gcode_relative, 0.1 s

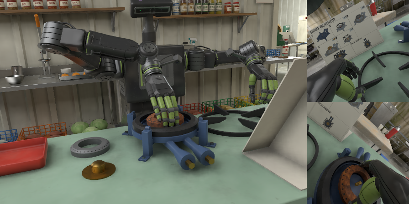R 463 -96 72, 2 1 -100, 100 1 2, 96, tips 16 -13 122, 21 111 121, 4 111 123, -13 107 121, -28 103 103. L 430 274 75, 14 -21 -97, -99 0 -15, 32, tips 15 -23 124, 21 -71 125, 4 -70 125, -12 -71 121, -27 -73 110. Base. Camera 1195 -368 325, -92 29 -25, 31 95 -5

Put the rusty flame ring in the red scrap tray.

T1 G91 G1 X0.2 Y0.1 Z7.7 A0.0 B0.0 C0.0 S94.0
